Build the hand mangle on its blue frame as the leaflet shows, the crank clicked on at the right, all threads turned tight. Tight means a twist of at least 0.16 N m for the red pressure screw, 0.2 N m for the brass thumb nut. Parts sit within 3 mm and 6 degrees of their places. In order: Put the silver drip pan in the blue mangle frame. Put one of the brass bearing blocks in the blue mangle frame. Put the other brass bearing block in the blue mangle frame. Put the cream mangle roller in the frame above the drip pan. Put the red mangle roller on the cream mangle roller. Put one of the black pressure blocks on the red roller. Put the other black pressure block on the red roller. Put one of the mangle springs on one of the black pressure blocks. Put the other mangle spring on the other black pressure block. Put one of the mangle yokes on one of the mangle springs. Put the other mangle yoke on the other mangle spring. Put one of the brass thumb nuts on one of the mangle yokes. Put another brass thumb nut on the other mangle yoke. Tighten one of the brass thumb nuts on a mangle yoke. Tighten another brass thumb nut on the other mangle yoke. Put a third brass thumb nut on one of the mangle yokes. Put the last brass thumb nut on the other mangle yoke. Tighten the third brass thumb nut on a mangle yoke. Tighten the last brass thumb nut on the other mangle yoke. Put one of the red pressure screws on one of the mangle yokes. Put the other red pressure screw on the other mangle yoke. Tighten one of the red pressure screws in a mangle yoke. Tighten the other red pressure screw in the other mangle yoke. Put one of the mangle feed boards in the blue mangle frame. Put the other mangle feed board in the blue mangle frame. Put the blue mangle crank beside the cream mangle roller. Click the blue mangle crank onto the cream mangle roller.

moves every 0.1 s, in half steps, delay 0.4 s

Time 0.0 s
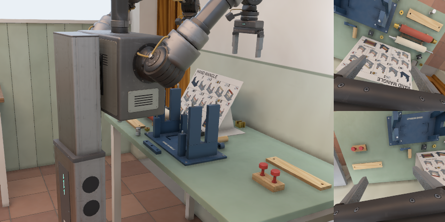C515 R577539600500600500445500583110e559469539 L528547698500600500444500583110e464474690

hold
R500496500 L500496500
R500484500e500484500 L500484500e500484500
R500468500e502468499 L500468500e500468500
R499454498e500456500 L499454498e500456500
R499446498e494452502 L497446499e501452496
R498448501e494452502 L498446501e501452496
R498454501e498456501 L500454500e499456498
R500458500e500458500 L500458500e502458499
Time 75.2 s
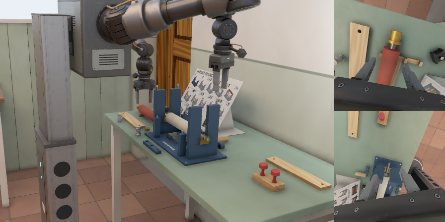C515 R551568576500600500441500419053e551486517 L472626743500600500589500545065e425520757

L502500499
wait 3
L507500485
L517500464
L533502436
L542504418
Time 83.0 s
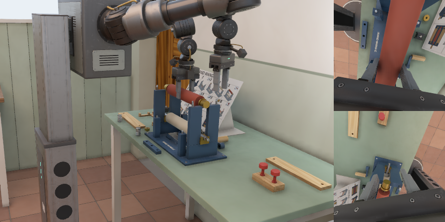C515 R551568576500600500441500419053e551486517 L522590630500600500589500545049e495491677

L498554501
L498564501
L497568499e508550487
L499560498e506550492
Re500500500 L498540501e504546501
Re500498500 L498520501e501534504
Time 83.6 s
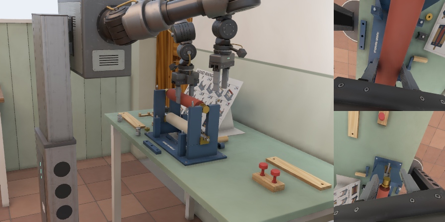C515 R551568576500600500441500419053e551486517 L522599630500600500589500545049e497500677

L498504501e501510504
hold
hold
hold
L498504501500500500512
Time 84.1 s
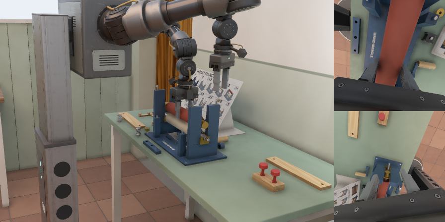C515 R551568576500600500441500419053e551486517 L522611630500600500589500545050e498510676

L498502501
hold
hold
hold
L500498500
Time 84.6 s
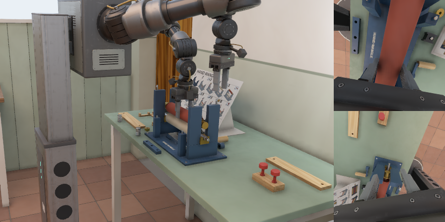C515 R551568576500600500441500419053e551485517 L521611629500600501589500545055e498510676

hold
hold
hold
hold
hold
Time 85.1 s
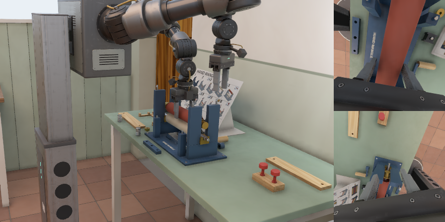C515 R551568576500600500441500419053e551485517 L521611629500600500589500545061e498510676

hold
L501500502
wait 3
L498482501
L498462501500500500485
L499430504
L498404513500498500500
L495390535500494500500e481418543
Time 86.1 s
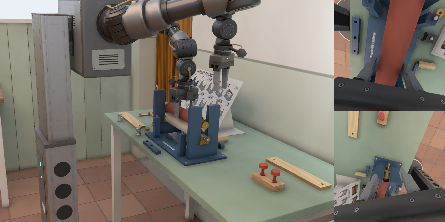C515 R551568576500600500441500419053e551485517 L521609630500600500589500545061e498509676

L492392558498492501500e471416558
L488410582498488501500
L485432604501484502500
L484460620501482502500
L484480626500480500500
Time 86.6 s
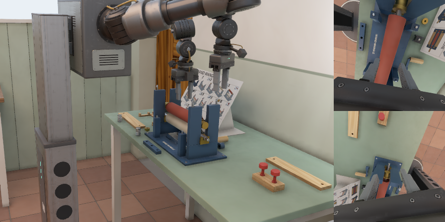C515 R551568576500600500441500419053e551486516 L521586636501600500588499548046e494491686

L483494629500480500500e445492599
L483498629501480502500e442494590
L483502629501480502500e440500584
L483508629500480500500e437506581
L483522624500480500500
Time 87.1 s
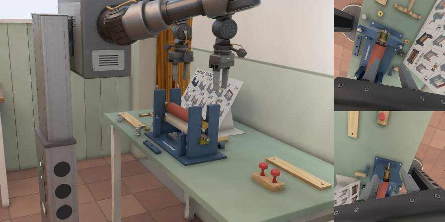C515 R551568576500600500441500419053e551486516 L516576670501600500578500563046e481484712

L484538622500480500500
L484556615500482500500
L486568608502482499500
L486576602502484499500e472548535
L486582600502484499500
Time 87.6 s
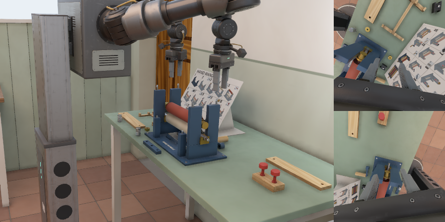C515 R551568576500600500441500419053e550486516 L512580700500600499566500575046e465487732

L487584598502484499500
L487584598500484500500
L489584597500486500500
L487584598502484499500
L489582597502484499500
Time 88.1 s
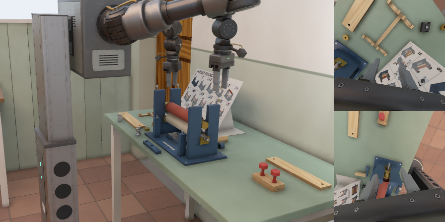C515 R551568576500600500441500419053e551486516 L508603730500600500553500585046e457501742

L489578599501484497500
L489570591501486497500
L489558580502488499500
L496538556500492500500e511552483
L500522532499494498500e505540490
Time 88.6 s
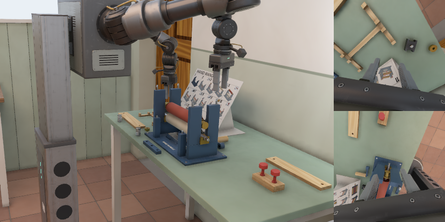C515 R551568576500600500441500419053e551486516 L505622754500600500542500591046e455518744

L502510512
L501502504502500499500
hold
hold
hold
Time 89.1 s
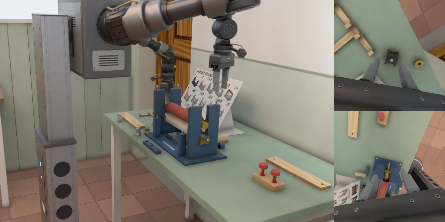C515 R551568576500600500441500419053e550486517 L504632767500600499535500594046e457529741

hold
hold
L499500498
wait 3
L499510504
L499520509500502500500
L500538506
L501548502
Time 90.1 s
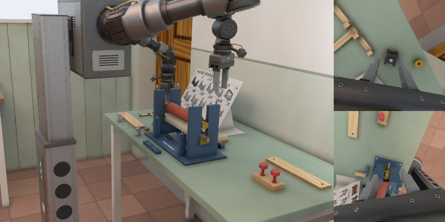C515 R551568576500600500441500419053e550486517 L504632767500600500535500594046e457529741

L499542498
L500526500500500500474
L501512502
hold
L500500500
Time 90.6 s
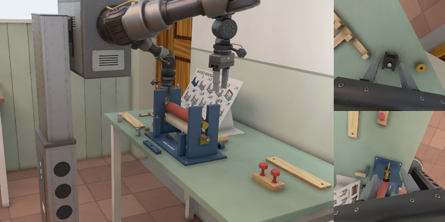C515 R551568576500600500441500419053e550486517 L503641768500600500536500593046e460538736

hold
hold
L500502500
hold
hold
hold
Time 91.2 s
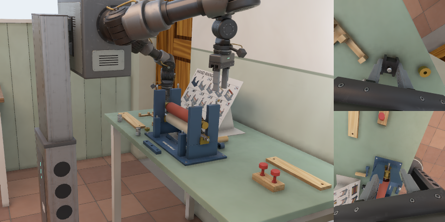C515 R551568576500600500441500419053e550486517 L504643768500600500536500593033e461540735

L499486492500504500500
L500464481500512500500
L501434460500526500500
L499412435500542500500
L499398418500552500500e468402536
L498398408498558501500e480406522
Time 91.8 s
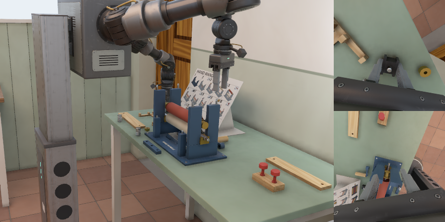C515 R551568576500600500441500419053e550486517 L504641767500600500538500592033e459536738

L501400403498562501500e489414510
L501402403498564501500e496420501
L501402403499564503500
L500402401499562503500
L499402399498564501500
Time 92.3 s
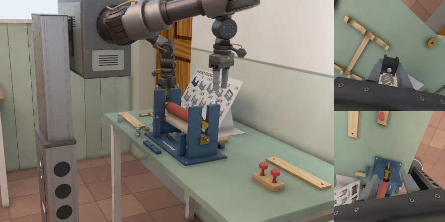C515 R551568576500600500441500419053e550486517 L504615745501600500577499564033e451512747

L499404399500566500500
L500414394501568502500e529430462
L501424386499574503500e539434453
L502448375499580503500e549448445
L502468364498586501500e562464434
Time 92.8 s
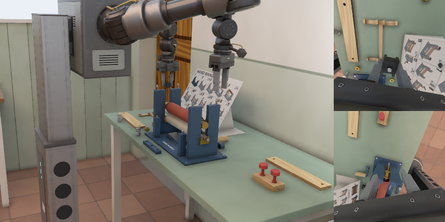C515 R551568576500600500441500419053e551486517 L503590720501600500599499511033e453493743

L501488362500588500500e570478425
L500498365500586500500e571486418
L500508382498574501500e565498423
L500516407498560501500e552506436
L500522443498538501500
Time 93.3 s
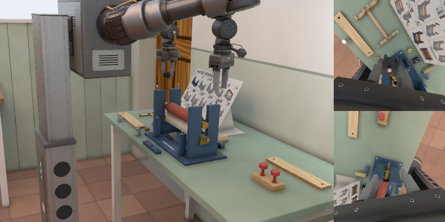C515 R551568576500600500441500419053e551486517 L504578687500600501581500441033e467481728

L499524473500518500500
L499514492500506500500
hold
hold
hold
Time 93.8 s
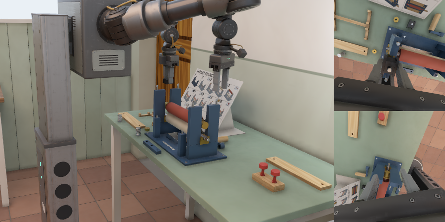C515 R551568576500600500441500419053e551486517 L504582666500600500546500411033e480483713

hold
hold
hold
hold
L498498501
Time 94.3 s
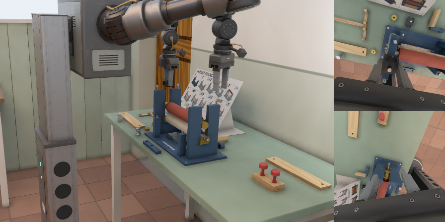C515 R551568576500600500441500419053e551486517 L504583665500600500544500410033e480483713

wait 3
L500508500
L498516501
L498520501498502501500
L498518501
L500516500500500500500
L500512500
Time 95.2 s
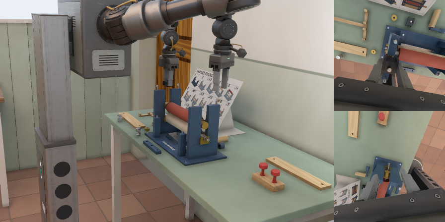C515 R551568576500600500441500419053e551486517 L504585665500600500545500411033e481485713

L500508500
hold
hold
hold
L500516500
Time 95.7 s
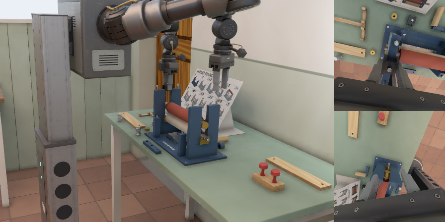C515 R551568576500600500441500419053e551486517 L504589665500600500544500410033e482488713

L500536500
L499554503
L499560504
L499548504
L499528504
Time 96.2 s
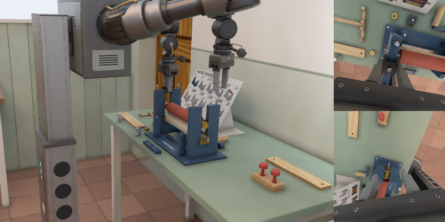C515 R551568576500600500441500419053e551486517 L503594665499600500544500410033e483491713

hold
L499502504
hold
hold
L499502504500500500510
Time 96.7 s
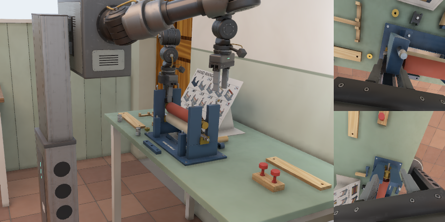C515 R551568576500600500441500419053e550486517 L504603665500600499544500410033e484500713

hold
L499500504
L499500503
hold
L499498498
hold
L500498500
hold
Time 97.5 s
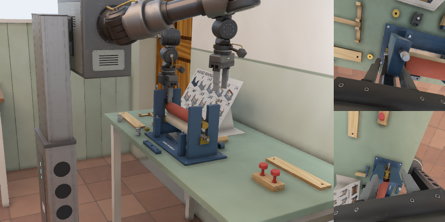C515 R551568576500600500441500419053e551486517 L503603666500600499544500410043e484500713

hold
R498500518500494500500e503488522 L500482500e499480496
R496500537500486500493e505470547 L498460501
R494500570497476499500e510454585 L494428508500498500500
R491504598497466499500e515462611 L489404518500496500500
R490516618499460498500e518488627 L479392539500490500500
